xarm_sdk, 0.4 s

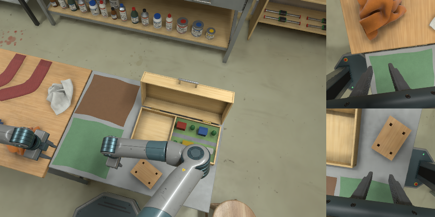R 438 -83 110, 0 0 -100, -100 0 0, 50. L 383 273 112, 0 0 -100, 100 0 0, 49. Base. Camera 268 -339 1265, 39 10 -92, 25 -97 0
right.set_servo_cartesian([437.5, -83.3, 110.1, -179.8, -0.1, -90.1])
right.set_gripper_position(330)
left.set_servo_cartesian([383.2, 273.4, 111.9, 179.9, 0.0, 90.1])
left.set_gripper_position(324)
base.move(0.0, 0.0, 0.0)

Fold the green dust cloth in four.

right.set_servo_cartesian([377.6, 3.2, 83.4, -179.9, -0.2, -90.1])
left.set_servo_cartesian([372.6, 274.0, 54.1, 179.8, 0.1, 90.1])
base.move(-0.1, 0.1, 0.0)
